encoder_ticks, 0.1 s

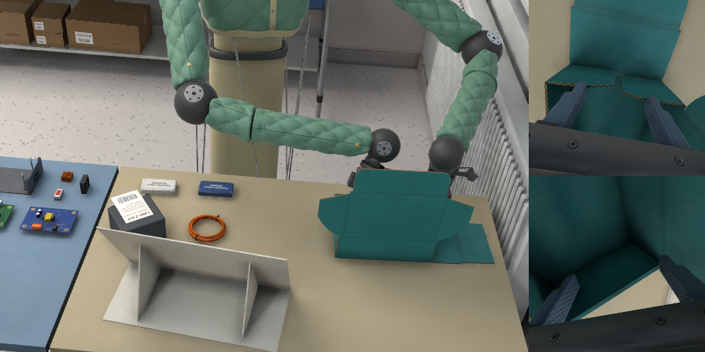R joints 59 -2 -84 75 33 -104 -4, 764 218 937, 34 -36 -87, 90 -15 41, 101. L joints 43 53 -53 93 63 -87 -67, 775 432 941, 1 0 -100, 99 -15 1, 73. Torso joints 886. Base. Camera 2065 -173 2147, -77 9 -63, 9 100 4
2718,2024,1090,2899,2420,870,2006,101,2534,2654,1440,3104,2763,1063,1283,73,886,0,0,2048

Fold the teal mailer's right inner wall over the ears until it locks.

2703,2038,1115,2913,2448,923,1969,90,2530,2648,1436,3101,2762,1064,1287,75,885,0,0,2048
